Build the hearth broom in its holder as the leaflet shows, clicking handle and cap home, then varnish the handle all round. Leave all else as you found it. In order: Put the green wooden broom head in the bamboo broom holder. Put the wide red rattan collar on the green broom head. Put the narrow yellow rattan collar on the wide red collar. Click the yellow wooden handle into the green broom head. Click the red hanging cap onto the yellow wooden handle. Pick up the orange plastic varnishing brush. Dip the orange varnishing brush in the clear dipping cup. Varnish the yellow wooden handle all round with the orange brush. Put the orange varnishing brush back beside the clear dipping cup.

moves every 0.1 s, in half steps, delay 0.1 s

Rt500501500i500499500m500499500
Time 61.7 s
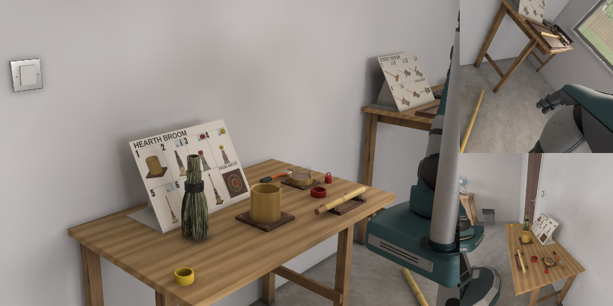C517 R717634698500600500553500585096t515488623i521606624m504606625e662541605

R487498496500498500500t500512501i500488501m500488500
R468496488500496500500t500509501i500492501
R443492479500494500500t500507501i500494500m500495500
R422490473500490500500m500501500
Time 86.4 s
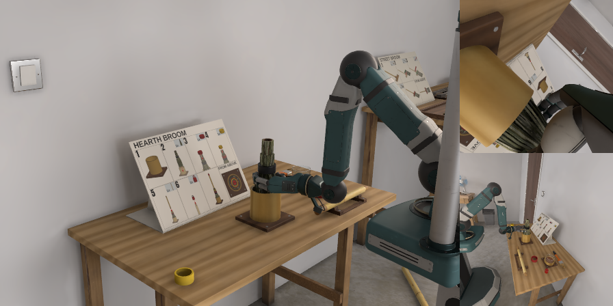C517 R530641640464500593407499464063t515509624i521589625m504584625e586550595

R506464485t501479499i500517499m500521500
R506442483498498498500t501485499i500511499
R505422489494498499500m501507500
R499398504488502500500
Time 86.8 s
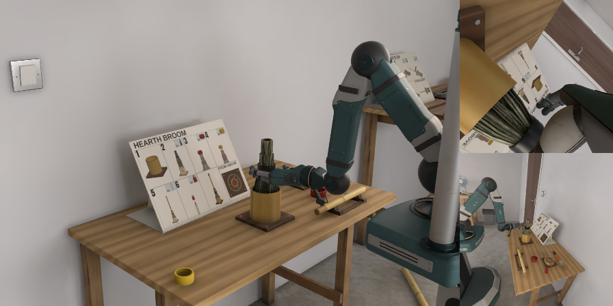C517 R531631637462502593407499462096t515489623i521605624m504604626e596540588

R493384523480504499500
R493374541470510500500i500499500
R498378551462514503500
R514402561454520506500
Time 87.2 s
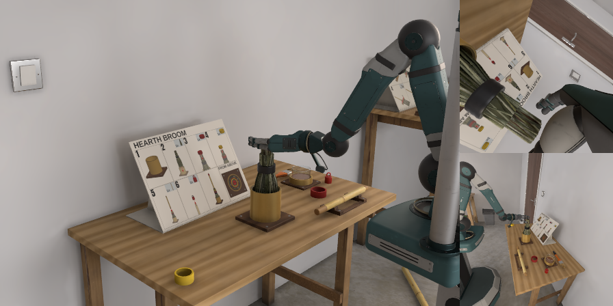C517 R530610642467516593406494467096t515489623i521604625m504604626e616529577

R530434565449526508500
R550484564445530511500
R564526559447534515500
R573562555450536516500
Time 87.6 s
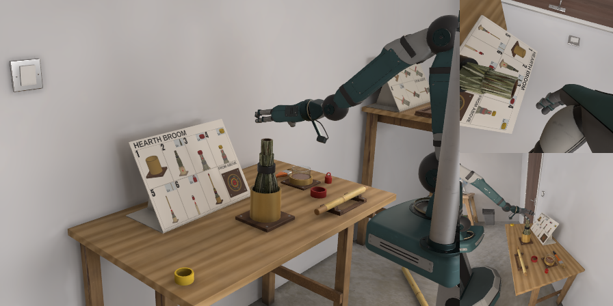C517 R538601655481548586403479490096t515489623i521604624m504604626e630526569

R579580553452538518500
R581590552454540518500
R579594553456540518500
R577596553458542517500
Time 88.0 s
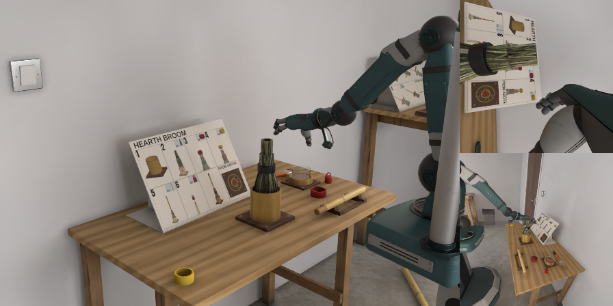C517 R555621665495575566410468529096t515489623i521604624m504604626e626527576

R575596555458544517500
R572590560458544515500
R566582562458544515500
R559572565457544513500
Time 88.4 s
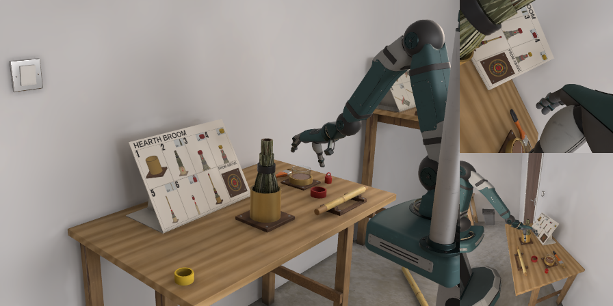C517 R568637674501590544425471560096t515489623i521604624m504604626e622530586

R553564566459542513500
R544554563463538511500
R537546558467534508500
R529542551470528506500
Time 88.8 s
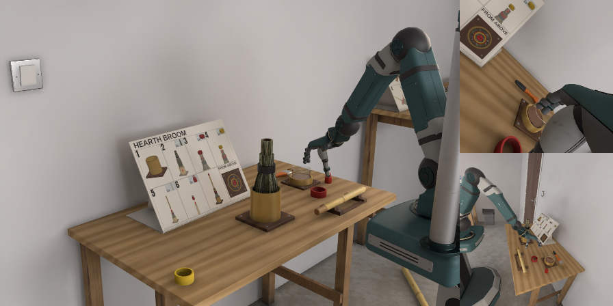C517 R577650686502599516449487585096t515489623i521604624m504604626e619535599

R524540543476524505500
R516536530484516504500
R510532519490510501500
R505520507496504500500
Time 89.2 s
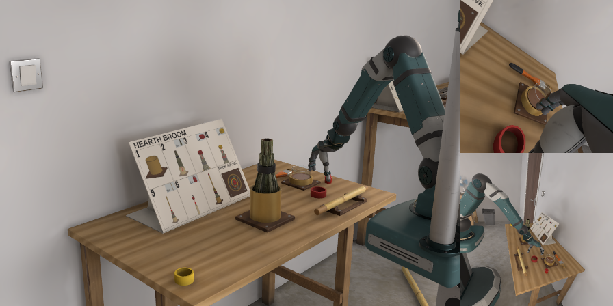C517 R581659693500600500463500593096t515489623i521604624m504604626e617542611

R502508504
hold
hold
R498522500t500508501i500493501m500496500
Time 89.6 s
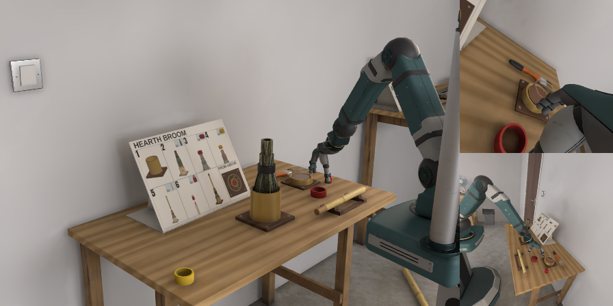C517 R581660694500600500464500593096t515489623i521604624m504604626e617543612

R496544499i500492501
R496560500i500493501m500495500
R496558500t499504500i500495500m500495500
R498548500t499504500i500495500m500495500
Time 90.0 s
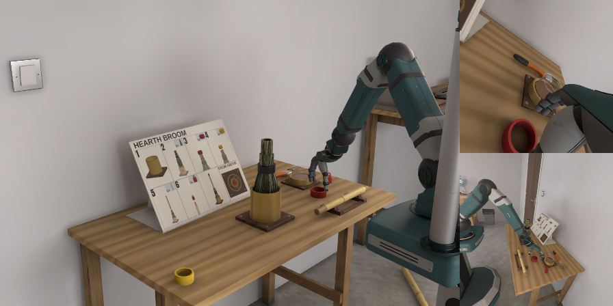C517 R581669694500600500463500593086t516497625i521596626m504600625e615547616

R500536498t500504500m500495500
R500520498t500504500i500496500m500495500
Rt500504500i500496500m500495500
Rt500504500i500496500m500495500
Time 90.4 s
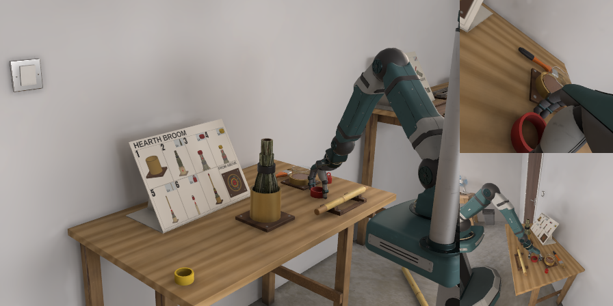C517 R580675693500600500463500593073t515503624i521589625m504592625e614551620

Rt500504500i500496500m500495500
Rt500504500i500495500m500495500
Rt500504500i500495500m500495500
Rt500504500i500495500m500495500
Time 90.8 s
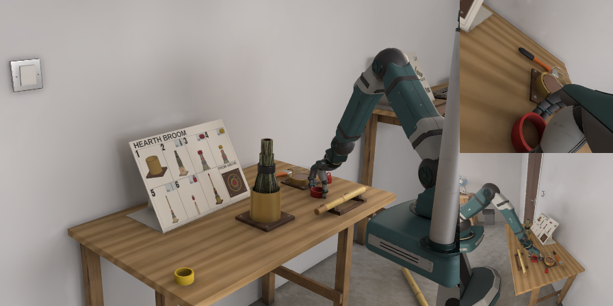C517 R580675693500600500463500593064t515507624i521585625m504587625e614551620

Rt500504500i500495500m500495500
Rt500504500i500495500m500495500
Rt500504500i501495500m500495500
Rt500499500i501500500m500495500
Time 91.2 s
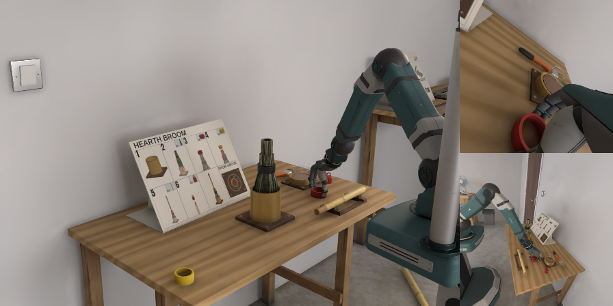C517 R580675693500600500463500593054t515510624i521579626m505580626e614551620

Ri500501500m500495500
Rt500502500i500498500m500499500
Rt501509499i500495499m500499499
Rt501515499i500492499m500498499
Rt501515499i499492499m500496499
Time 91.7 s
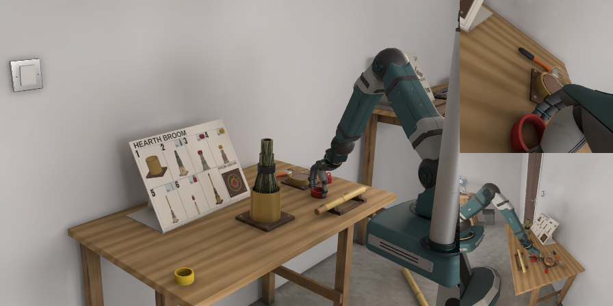C517 R580675693500600500463500593053t515510624i521578625m505578626e614551620

R500496500t500514499i499490499m500494499
R500478500
R500456498
R493430493500496500500
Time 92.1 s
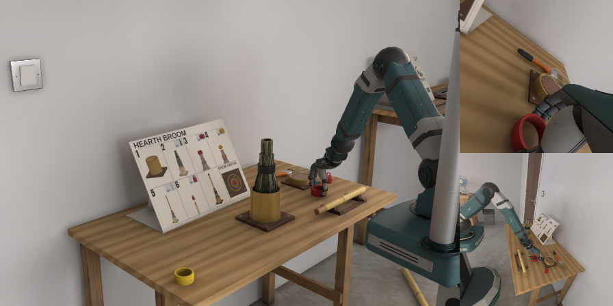C517 R580671693500600500463500593051t515512624i521577625m504578625e615548618

R482416482500494500500
R466412470500490500500
R457416459500488500500
R450418452500486500500
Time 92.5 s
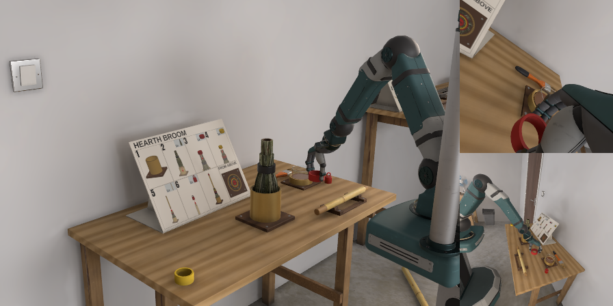C517 R574654688500600501458500591051t515512624i521577625m504578625e617539606

R445418450500484500500
R446418452498484500500
R448414454498486500500
R450410456498486500500
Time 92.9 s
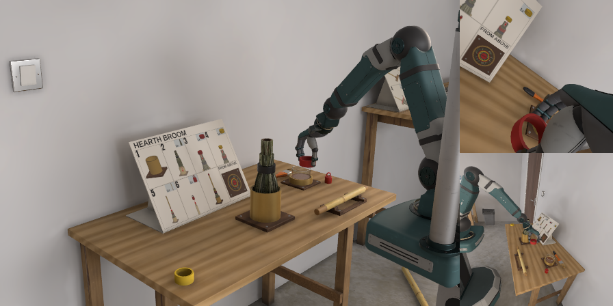C517 R564637678500600501448500586051t515512624i521577625m504578625e619533593

R450410456500486500500
R448414456500486500500
R448416452498486500500
R443422447498484500500
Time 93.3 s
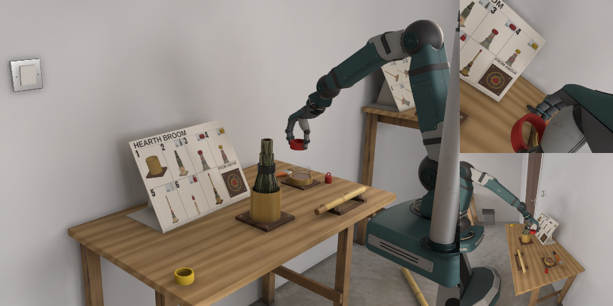C517 R556621671500600501441499581051t515512624i521577625m504578625e621530585

R440430441498484500500
R435436436500482500500
R433444432500482502500
R435454430498482500500
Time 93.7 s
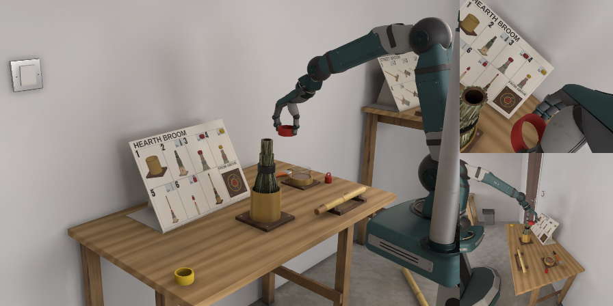C517 R542605657500600501430499572051t515512624i521577625m504578625e624528577

R437466431498482500500
R442482437498482500500
R451496446498486500500
R465512462498490500500
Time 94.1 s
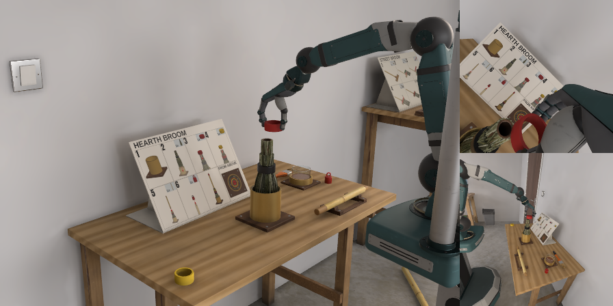C517 R532600646500600500423500564051t515512624i521577625m504578625e623528575

R479520476
R490518487500498502500
R495508495
hold
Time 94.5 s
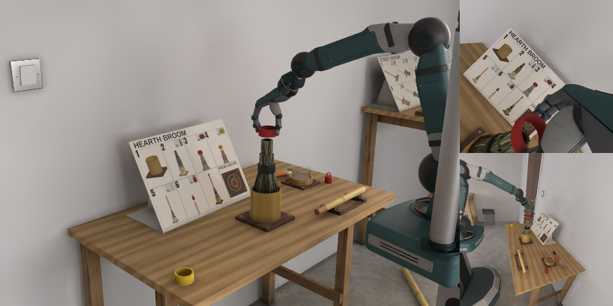C517 R529604642500600500421500561051t515512624i521577625m504578625e622528575

hold
R500508500
R500518498
R500524500498502500500
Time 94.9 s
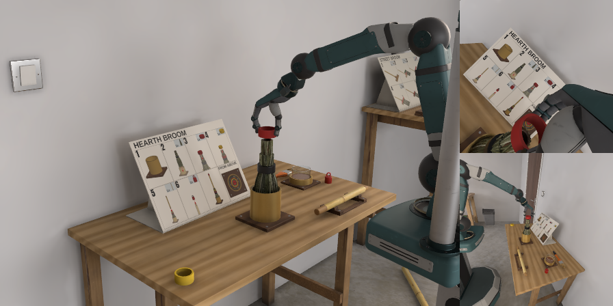C517 R529605642500600500421500561051t515512624i521577625m504578625e622528575

R500528500
R500532500
R500534500
R500536500
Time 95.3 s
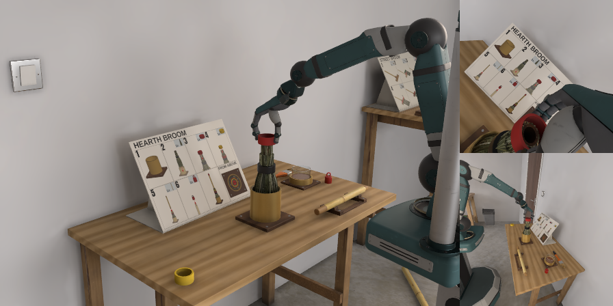C517 R528611641500600499421500562051t515512624i521577625m504578625e620528576

R500536500
R500532500
R500528500
R500526500
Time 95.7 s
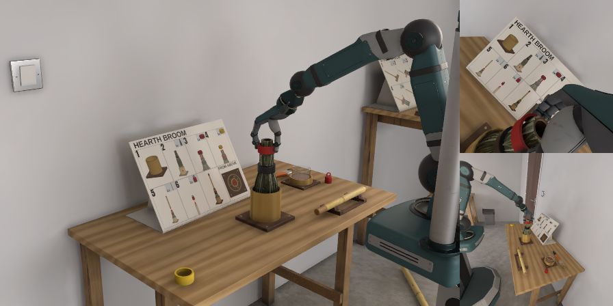C517 R528618641500600499421500562051t515512624i521577625m504578625e618529578

R500528500
R500530500
R500530500
R500528500
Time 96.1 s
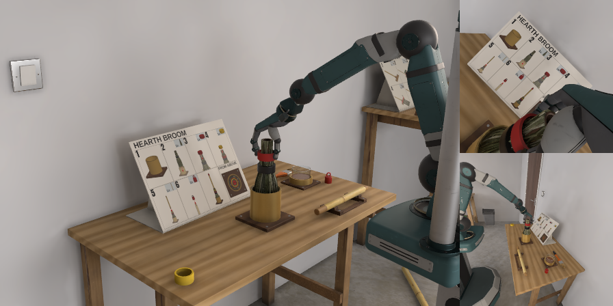C517 R528624641500600499421500562051t515512624i521577625m504578625e615530580

R500524500
R502516500
hold
hold
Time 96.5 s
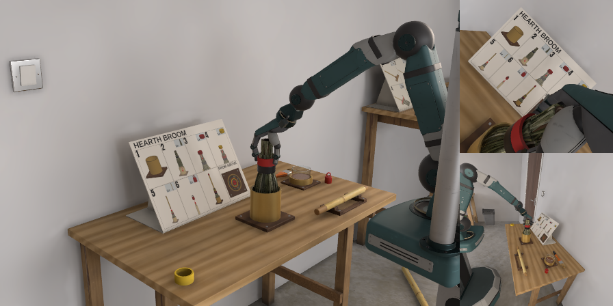C517 R528627641499600499421500562051t515512624i521577625m504578625e614530581

hold
R500502500t500507500i500495500m500498500
R500498500t500501500i500500501m500499500
R500490500t500498500i500502500m500502500
R500478500t500496500i500504500m500504500
R495460495500498500500t500490500i500512499m500512500
R486454484500494500500t501482500i500519500m500521500
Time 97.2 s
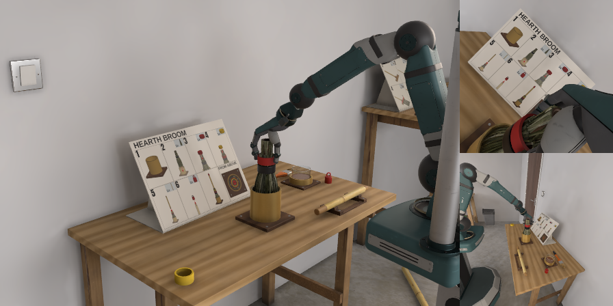C517 R528625641499600499421500562056t515509625i521580626m504580625e615530580

R465478458500488500500t500486500i500515500
R443514433500482500500i500510499
R433540420500478500500
R433548416500478500500i500502500
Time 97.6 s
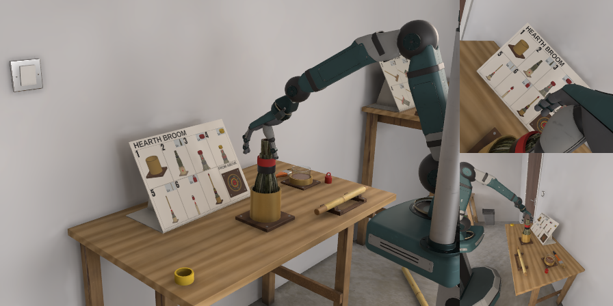C517 R520622632500600499416500554093t515493624i521600625m504601626e613530578

R435550413500478502500
R436550409500478502500
R438548407500478502500
R442546405498480500500
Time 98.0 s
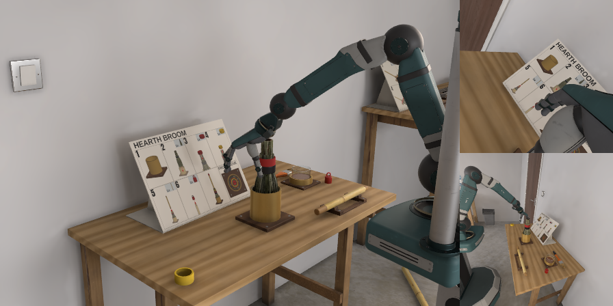C517 R509631617500600499409500542093t515492624i521601626m504601625e606533578

R445544400498480500500
R447540398500478500500
R451534395500478502500
R450532393500478502500
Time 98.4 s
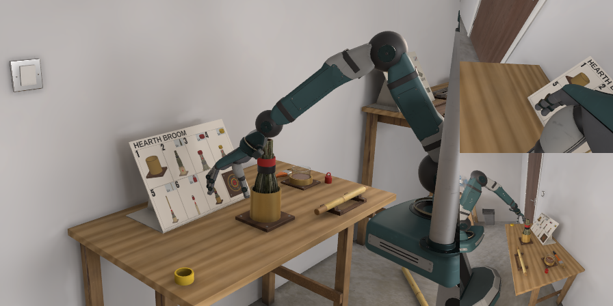C517 R498640598500600499404501527093t515492624i521601626m504601625e596537575

R450530391500478502500
R450528391500478500500
R450526393500480500500
R449526396500480500500
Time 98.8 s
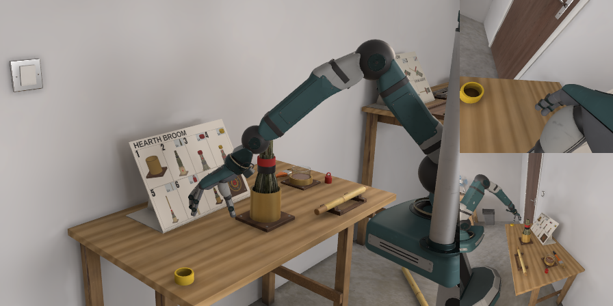C517 R488646577500600499401500512093t515492624i521601626m504601625e587541570

R449528400500480500500
R452530405500482502500
R458532419500486502500
R466534436500488502500
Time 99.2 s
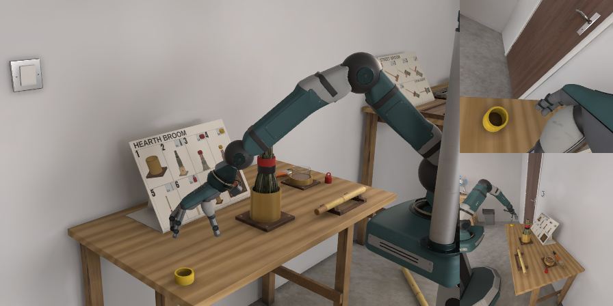C517 R476653555501600500400501497093t515492624i521601626m504601625e576551562

R476534455
R487530473500496502500
R496518486
hold
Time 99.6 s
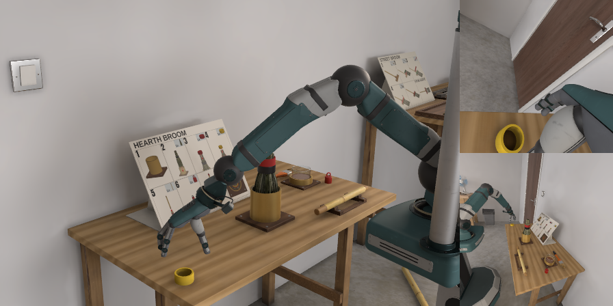C517 R472659548500600500400500492093t515492624i521601626m504601625e572555559

hold
R500500500
R500504500t500505500i500496500m500495500
R498522500
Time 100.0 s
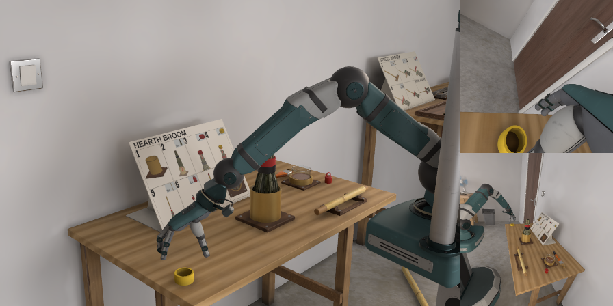C517 R472660547500600500400500492093t515492624i521601626m504601625e572555559

R498542500i500496500m500495500
R498556500t500504500i500497500m500495500
R500558500500500500500t500504500i500497500m500495500
R500548500t500504500i500497500m500495500
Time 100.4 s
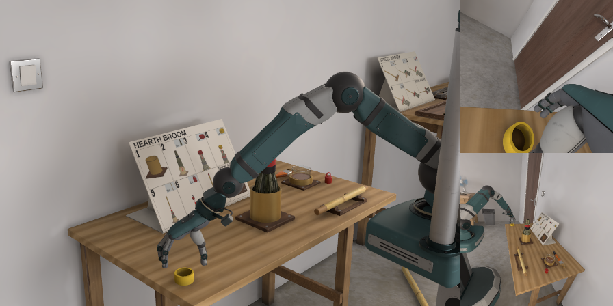C517 R472667547500600500400500492082t515498625i521595626m504595625e569559559

R500534500t500504500i500497500m500495500
R500518500t500504500i500497500m500495500
Rt500504500i500497500m500495500
Rt500504500i500497500m500495500
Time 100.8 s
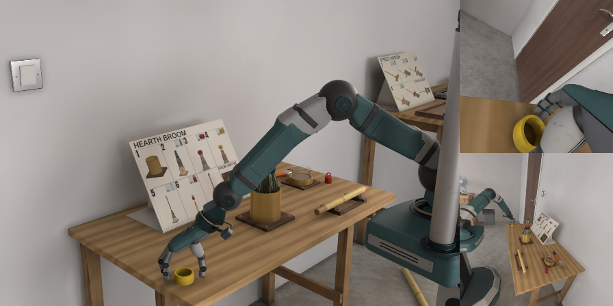C517 R471675547500600500400500492071t515503625i521591626m504588625e566563559

Rt500504500i500497500m500495500
Rt500504500i500497500m500495500
Rt500504500i500497500m500495500
Rt500504500i500497500m500495500
